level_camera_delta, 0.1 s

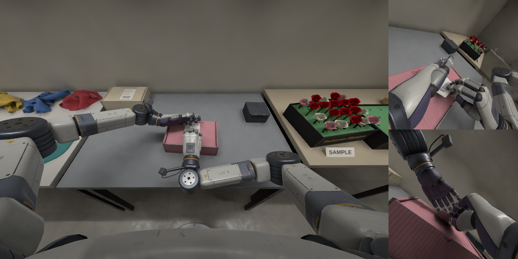R -17 483 377, 9 55 83, -4 -83 56, 0, tips 16 42 124, 21 53 125, 4 52 125, -13 49 120, -28 51 109. L -26 462 376, 70 34 -63, -64 -11 -76, 30, tips 55 -104 74, 27 -143 97, 4 -153 102, -18 -145 98, -37 -123 85. Base. Head 0 50. Camera 593, 0 76 65, 100 0 0

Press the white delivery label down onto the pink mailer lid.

R500500500t501510497i500493498m500496498l500500500 L499504499499500500499t500500500i500500501m500501500r500501500l497500500 E499500
